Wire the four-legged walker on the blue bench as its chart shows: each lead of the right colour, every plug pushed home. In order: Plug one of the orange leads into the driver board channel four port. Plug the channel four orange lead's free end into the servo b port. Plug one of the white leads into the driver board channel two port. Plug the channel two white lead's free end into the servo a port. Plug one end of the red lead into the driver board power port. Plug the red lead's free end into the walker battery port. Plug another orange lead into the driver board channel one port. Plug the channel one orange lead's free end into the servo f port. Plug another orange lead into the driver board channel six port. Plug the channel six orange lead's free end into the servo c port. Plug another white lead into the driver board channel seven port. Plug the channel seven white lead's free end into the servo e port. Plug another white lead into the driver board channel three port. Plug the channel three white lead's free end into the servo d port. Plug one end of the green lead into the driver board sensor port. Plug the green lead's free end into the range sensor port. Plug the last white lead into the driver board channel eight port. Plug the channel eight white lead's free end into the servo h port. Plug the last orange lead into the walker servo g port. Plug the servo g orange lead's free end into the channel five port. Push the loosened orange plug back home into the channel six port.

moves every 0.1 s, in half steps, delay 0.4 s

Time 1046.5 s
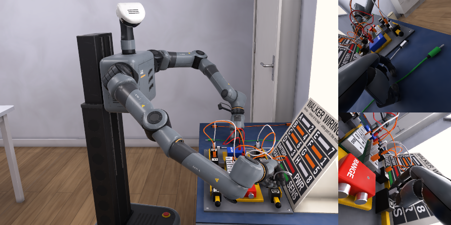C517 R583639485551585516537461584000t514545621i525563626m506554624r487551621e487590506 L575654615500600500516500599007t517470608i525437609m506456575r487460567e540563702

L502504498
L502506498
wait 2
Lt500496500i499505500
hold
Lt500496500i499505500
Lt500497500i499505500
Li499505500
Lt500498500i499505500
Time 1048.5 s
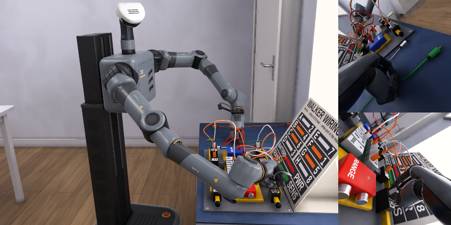C517 R583639485551584515538461584000t514546621i525564626m506554624r487551621e485591505 L575654615500600500516500599000t517462608i524450610m506456575r487460567e540564702

Lm500500497r500500497
Lm500500497r500500497
Lm500500497r500500497
R500518498t506520490i498477491m500494496r500502500 L502490496m500500497r500500497
R500510498t505504498i499489495m500503499r499509501 L504462496500498500500m500500497
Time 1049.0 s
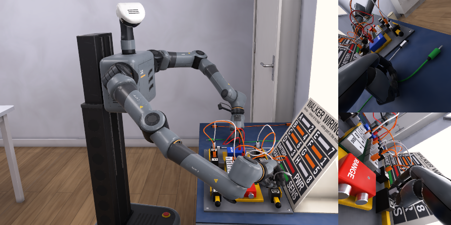C517 R583639485551584515538461584000t514546621i525564626m506554624r487551621e485591505 L575654615500600500516500599000t517462608i524450609m506456571r487460563e540564702

R498506498t503485502i500502498m500512500r499513500 L508434498500494500500m500500497r500499498
Rt502478503i501506499m500513501r498517500 L512418500500490500500
Rt503475503i501506499m500513501r499511499 L516408497500486500500m500499498e489452516
R498508496t504474504m500506501r499507500e502500502 L516404497500484500500r500499499e488450512
R496506496t504475504i500501500 L520406497500484502500e488456510
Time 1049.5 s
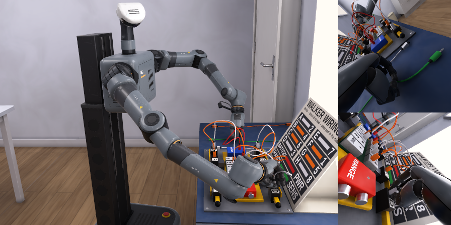C517 R583639485551585515539462584000t514546620i525564626m506555623r487553621e485591505 L575650614500600500515500599000t517462608i524450609m506456566r487460559e539562703

R490500494t504476503 L524410495500484502500r500499499e488462508
R486492495t504477503 L532410493500484500500r500499499
R482484499t504481502 L540414494502484502500
R482472501 L550420496502482502500
R482458501t499506500 L560428496500482500500i499511492
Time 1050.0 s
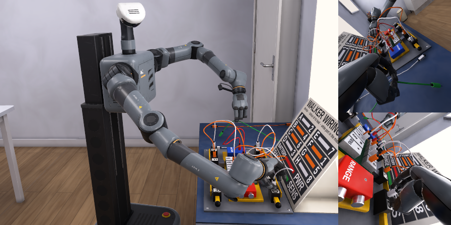C517 R583637486551585515538462584023t516531621i526571625m506570625r485570621e484591504 L579625615500600500502500600000t517462608i524450609m506455564r487458557e536549708

R482448501t497513500 L572438495500484500500e517486471
R482444503t497514499 L578448495500486500500e523486461
R484442503 L580454493500486500500
R484442501 L580458493500486498500
R484438501 L570464495500488498500
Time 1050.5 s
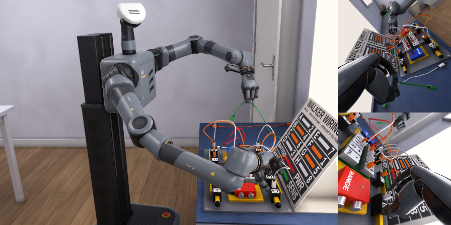C517 R578631485550585515539462584044t520510624i526570625m506570625r485570621e474591499 L592602613500600500486500599000t517462608i524450609m506455563r486457556e536542706

R484438503 L554472498500492500500
R484438505 L536472499500494498500
R486438505 L516464497
R484438507 L498446498
R483442515498498500500 L490426494e494468494
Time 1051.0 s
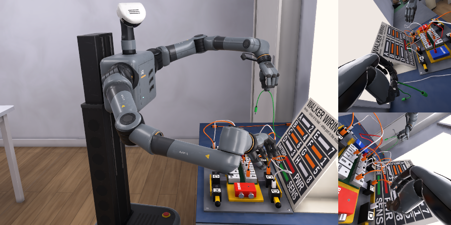C517 R574615486550585515540462584030t517523623i526570625m506570625r485570621e466586494 L613590611499600500473500596000t517462608i524450609m506455563r486457556e543541694

R481448527496498498500 L482412491e494458490
R479456539494498498500 L475410485
R480468549490498500500 L467410479
R482478555488498498500 L461410475
R484488561490498498500e472496497 L455412470
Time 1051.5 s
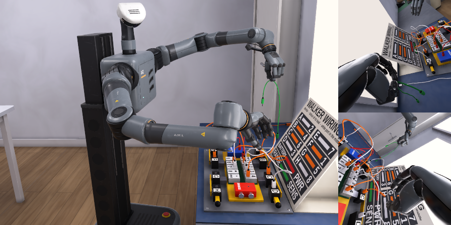C517 R570598488550585514539463584030t517523623i526570625m506570625r485570621e461580490 L617576611500600500470500595000t517462608i524450609m506455563r486457556e543537690

R484494563490496498500 L447414464
R486496563488496498500 L438418460e487458484
R486498563488498498500 L432426457e485460485
R484498563488498498500 L428442453e488468488
R484498563488496498500 L426464453e490476492
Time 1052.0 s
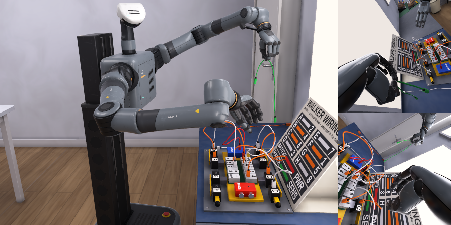C517 R564590501551586507538471588030t517523623i526570625m506570625r485570621e451576488 L607551604500600500470500595000t517462608i524450609m506455563r486457556e541527687

R486498563490496498500 L430482457500500502500e490482496
R486500563490496498500 L438494460e492486496
R484498563488498498500 L445498464
R484498565488498498500 L451500470
R484498565488496498500 L459500476
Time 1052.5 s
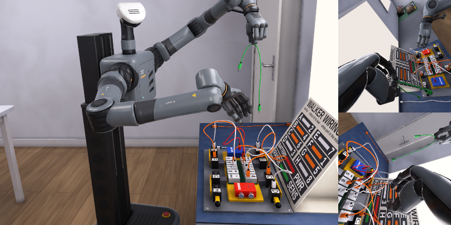C517 R560589518552585498535481592030t517523623i526570625m506570625r485570621e446572487 L588534592501600500470500595000t517462608i524450609m506455563r486457556e537518685

R486498565488496498500 L467500477
R486498563490498498500 L473500483
R484498563490498498500 L481500487
R484498563488496498500 L488500492
R486498563488496498500
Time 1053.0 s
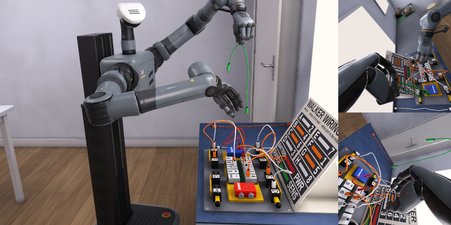C517 R556589536554584489533491594030t517523623i526570625m506570625r485570621e446566486 L574533583500600500470500595000t517462608i524450609m506455563r486457556e535514683

R486500565488498498500
R484500565488498498500
R484498565488496500500
R486498563490496500500
R492498564490498498500
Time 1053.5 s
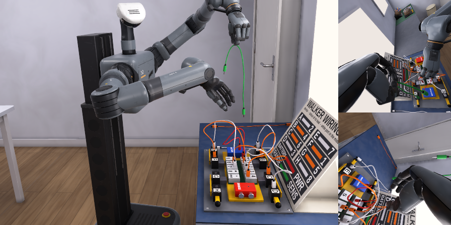C517 R552588553555581481530502595030t517523623i526570625m506570625r485570621e452562486 L569533579500600500470500595000t517462608i524450609m506455563r486457556e535514683

R500500564488498498500
R512502558490498498500
R528504547494498498500
R535506535496498500500
R539506523
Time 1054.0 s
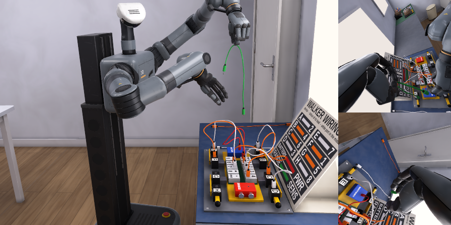C517 R549588570557578473528512595030t517523623i526570625m506570625r485570621e469563489 L569533579500600500470500595000t517462608i524450609m506455563r486457556e535514683

R538504513
R534504509
R528504507
R522502505
R516502503
